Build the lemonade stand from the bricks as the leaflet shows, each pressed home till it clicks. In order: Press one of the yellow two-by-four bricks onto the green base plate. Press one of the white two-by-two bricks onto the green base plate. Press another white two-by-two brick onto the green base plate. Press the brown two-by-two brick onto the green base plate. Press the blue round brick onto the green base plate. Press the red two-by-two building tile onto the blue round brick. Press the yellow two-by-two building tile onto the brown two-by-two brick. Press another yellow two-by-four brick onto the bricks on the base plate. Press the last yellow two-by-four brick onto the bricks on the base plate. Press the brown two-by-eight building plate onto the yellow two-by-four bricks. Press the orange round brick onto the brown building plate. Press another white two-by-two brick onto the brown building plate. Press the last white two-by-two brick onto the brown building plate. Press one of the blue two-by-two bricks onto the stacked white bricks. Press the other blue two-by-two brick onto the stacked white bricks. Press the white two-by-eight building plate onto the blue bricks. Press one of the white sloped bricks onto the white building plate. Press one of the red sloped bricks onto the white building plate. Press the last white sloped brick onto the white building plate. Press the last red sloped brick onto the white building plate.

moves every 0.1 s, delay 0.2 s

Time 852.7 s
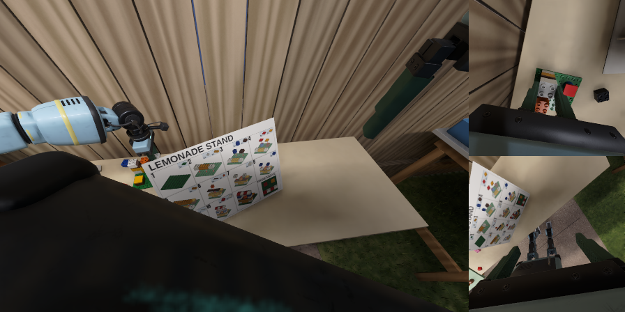C552 R551531279499600500594501466110e613513251 L412629349499600500522501402031e367547293 E520552

L500502500
L500503500
L500504500
L500506500
L500508500
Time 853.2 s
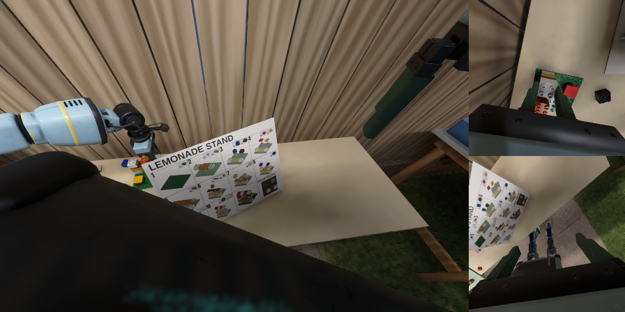C552 R551531279499600500594501466110e613513251 L412631349499600500522500402031e367548294 E520552

L500509500
L500508500
hold
L500503499
L500497499
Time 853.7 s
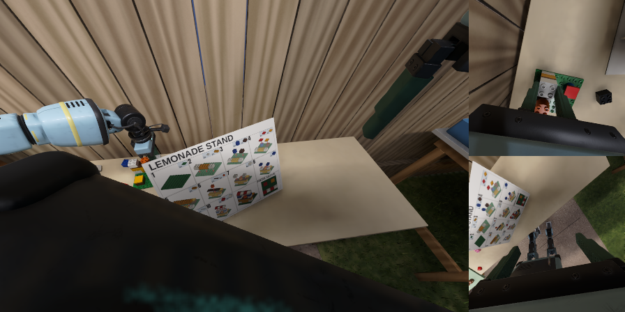C552 R551531279499600500594501466110e613513251 L412632350499600500522500402031e367548295 E520552

L500496500
hold
hold
hold
hold
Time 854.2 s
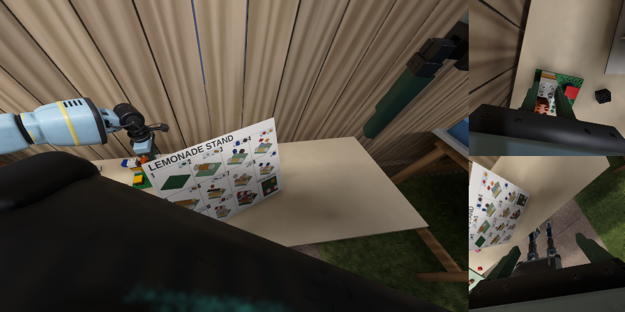C552 R551531279499600500594501466110e613513250 L412631349499600500522500402031e367548293 E520552

L500502500
L500504499500499500512
hold
L500501500500500500500
hold
L500498500500500500507
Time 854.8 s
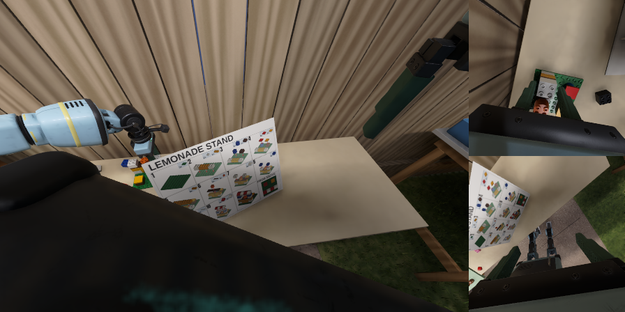C552 R551531279499600500594501466110e613513251 L412631349500600500523500403043e367548294 E520552

L497488500500501500500
L491478501
L475482503500503500500
L461492504500506500500
L452498505500507500500
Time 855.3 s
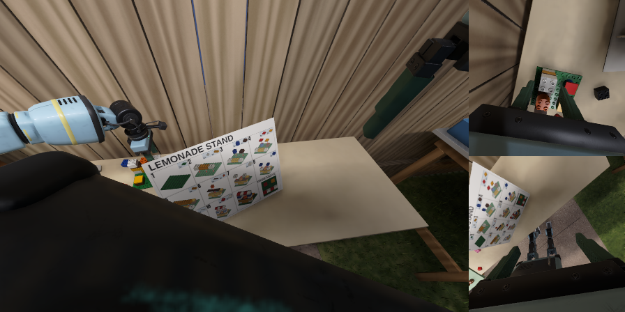C552 R551531279499600500594501466110e613513250 L410627349500600500522501402050e366546292 E520552

L450500505500506500500
L450502505500506500500
L453505505500507500500
L462516504500507500500
L473526503500507501500
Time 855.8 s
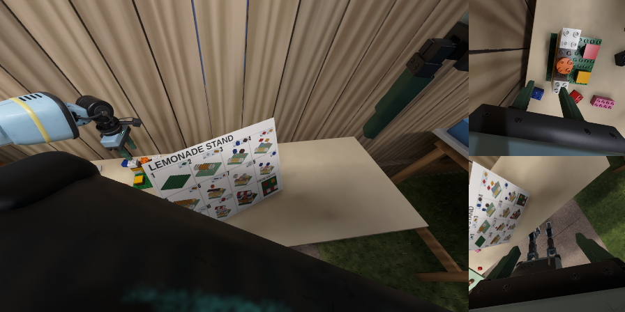C552 R551531279499600500594501466110e613513250 L388624351500600500511500401050e361544284 E520552

L483526502500507501500
L488522502499506500500
L493513503
L497507503
hold
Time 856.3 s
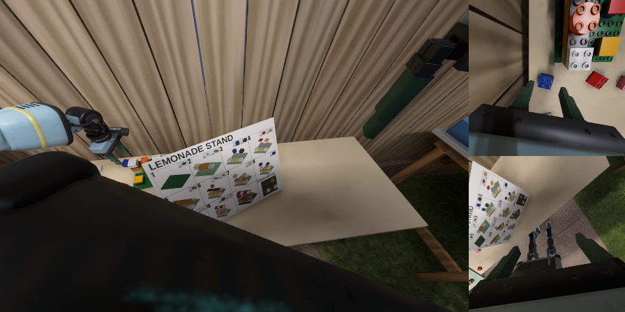C552 R551531279499600500594501466110e613513251 L371635353499600502497502400050e361546285 E520552

L499503503497500499500
L499505503
L499514503495500498500
L500524504493500498500
L501525504493500498500
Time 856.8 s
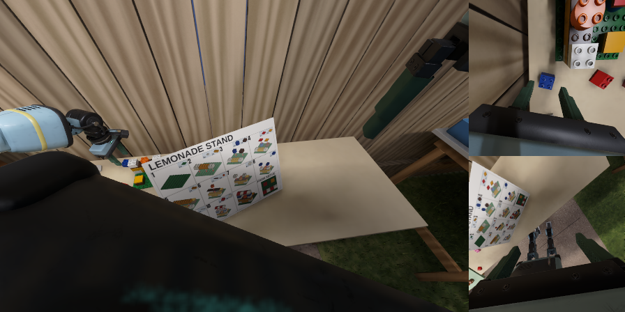C552 R551531279499600500594501466110e613513251 L370636353498600504496504400050e360546284 E520552

L501520505e511508517
L501513505495501499460
L501506505495501498460
L502504505494501498460
hold
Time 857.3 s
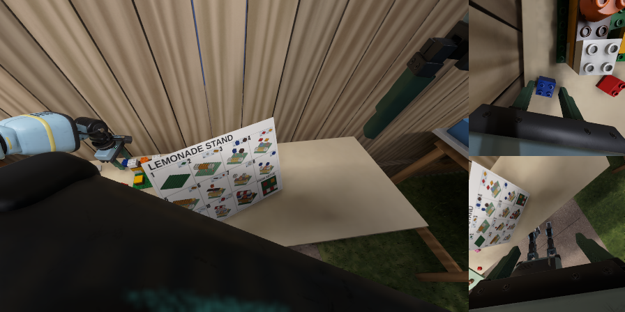C552 R551530279499600500594501466110e613513251 L370643353498600502497502400041e362548288 E520552

hold
hold
L502493505494500499500
L504481504494499499500
L508465505497495499500
L514453501497492499500
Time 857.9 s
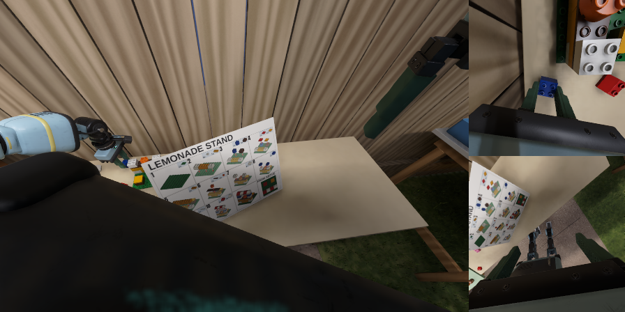C552 R551530279499600500594501466110e613513251 L370643352499600500497500400031e363548288 E520552

L521454494496491500500
L526465488498490501500
L527479486499490500500
L525492485499490500500
L519502489499492500500
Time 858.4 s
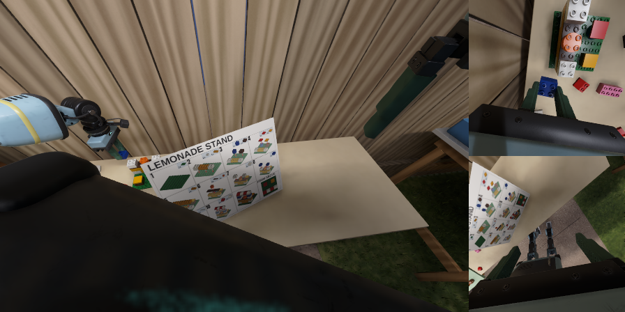C552 R551530279499600500594501466110e613513250 L379624349500600498511498401031e359543281 E520552

L512507494500496500500
L506506497500498499500
hold
L500500499500500500500
L500500500
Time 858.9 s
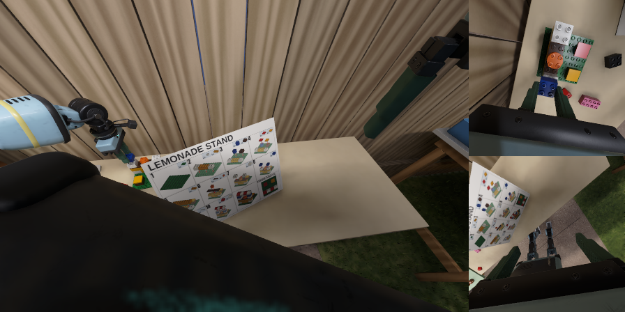C552 R551530279499600500594501466110e613513250 L387623344500600497523497403031e358542280 E520552

hold
L500502498503500501500
L501503497505499502500
L501502497
L501502499
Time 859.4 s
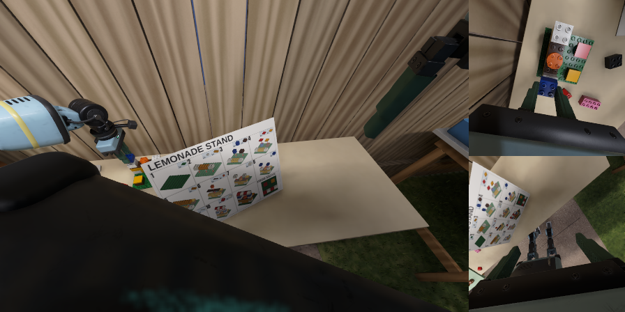C552 R551530279499600500594501466110e613513250 L387624344500600499523499403031e358542279 E520552

L500503500
L500504501
L500504500501500500500
L500505500
L500507500
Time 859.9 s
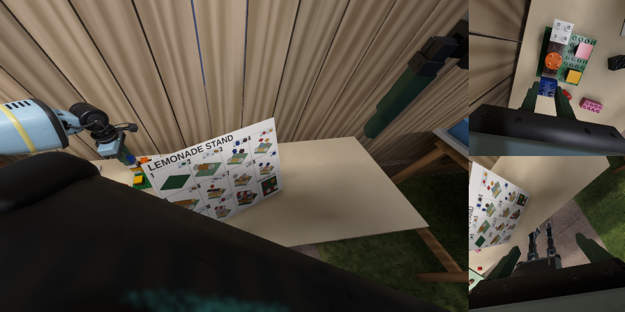C552 R551530279499600500594501466110e613513250 L388625343499600502524502403031e358542278 E520552

L500509500
L500508500
hold
L500502500
L500497500
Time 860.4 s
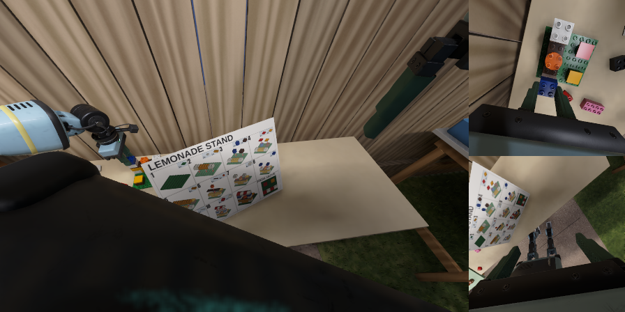C552 R551530279499600500594501466110e613513251 L388626344499600503524503403031e358542278 E520552

L500495500
hold
hold
hold
L500500500
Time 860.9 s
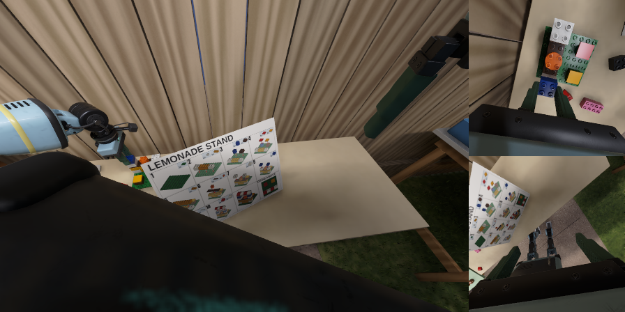C552 R551530279499600500594501466110e613512250 L388625343498600503524503403031e357542278 E520552

hold
L500502500
L500504500500500500512
L500503500
L500501500
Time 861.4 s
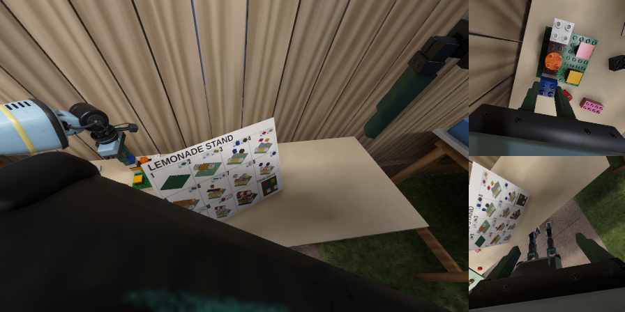C552 R551530279499600500594501466110e613513250 L388625343498600503524503403031e358542278 E520552

hold
L501498500500500500507
L505488499
L513478499500500499520
L530483501500500497500
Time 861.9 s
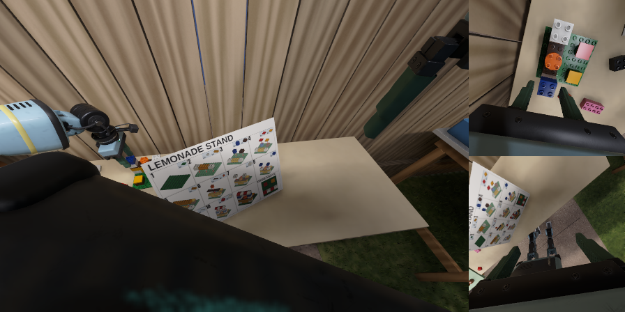C552 R551530279499600500594501466110e613513250 L388625343498600503524503403050e358542278 E520552

L546494503500500495500
L553503507501500494500
L554506510501499494500
L554508510501499495500e519507530
L554509510501500495500e521507530
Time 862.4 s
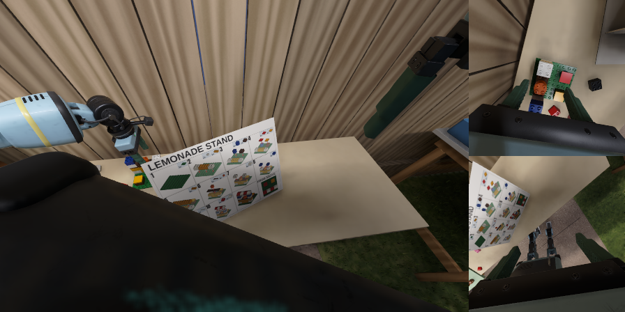C552 R551530279499600500594501466110e613513250 L409620345506600504524502403070e360543283 E520552

L554509512501500494500e523507530
L553510511501499494500
L554508511502499495500
L553509511501499495500
L554509511501500494500
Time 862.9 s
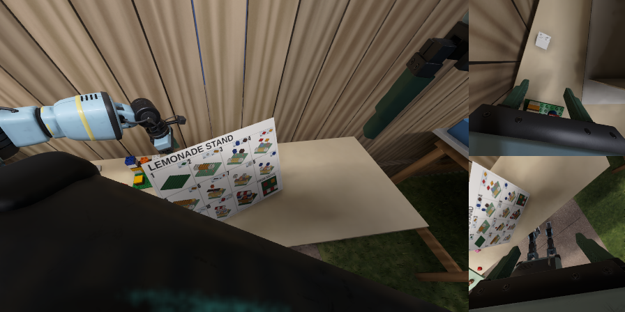C552 R551530279500600500594501466110e613513250 L439625352516599506526501403070e372548300 E520552

L553509511501500494500
L553509511502499495500
L553508511502499495500e536510520
L553508511502500494500e537509518
L552508511502500494500
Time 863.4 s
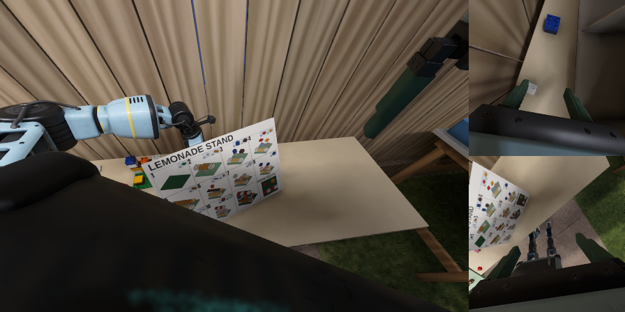C552 R551530279500600500594501466110e613513250 L468631358525596508527501404070e390555313 E520552

L549509512501499495500
L545508514501499495500
L535505513502499494500
L524504510502499495500
L512502507501500497500
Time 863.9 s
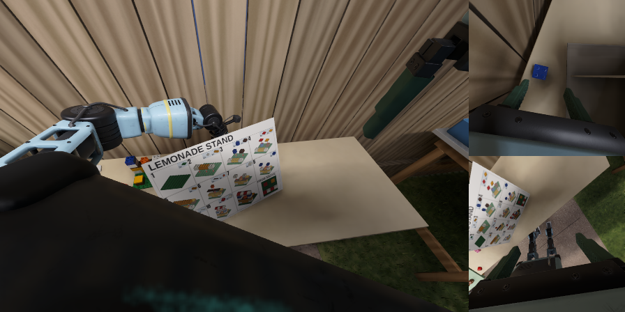C552 R551531279500600500594501466110e613513250 L495635365535593510528500404070e411561321 E520552

hold
hold
hold
hold
L499510500
L499518501
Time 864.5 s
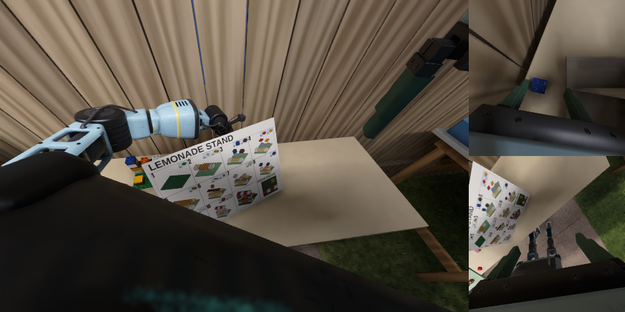C552 R551531279499600500594501466110e613513251 L500636367538592511528500404070e416564322 E520552

L499519500
L500513500
L500507500
hold
hold
